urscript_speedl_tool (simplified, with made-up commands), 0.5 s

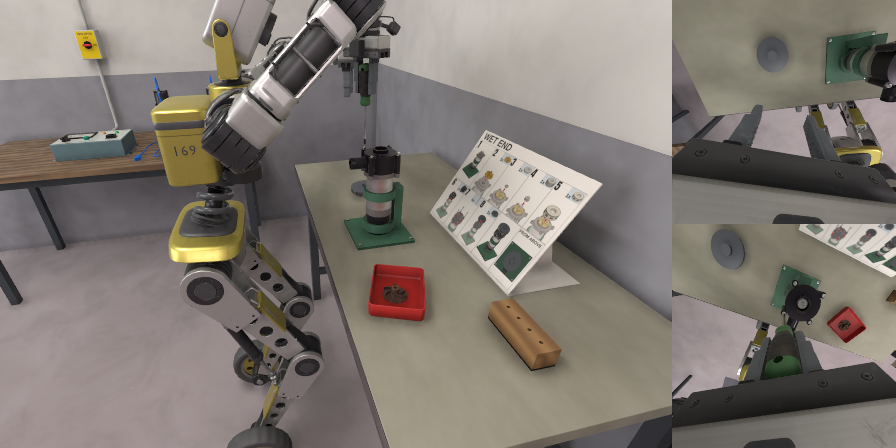R 72 157 975, 0 100 0, 72 0 -70, 32. L 34 197 1193, 0 100 0, -14 0 -99, 58. Base. Camera 565, -1 49 87, 100 2 0

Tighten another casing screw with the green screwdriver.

right: speedl(in_tool([-0.001, -0.001, 0.000, 0.00, 0.00, -2.15]), a=5)
right: rq_move(202)
left: speedl(in_tool([0.000, 0.000, 0.000, 0.00, 0.00, 0.00]), a=5)
left: rq_move(120)
set_base([0.000, 0.000, 0.000])
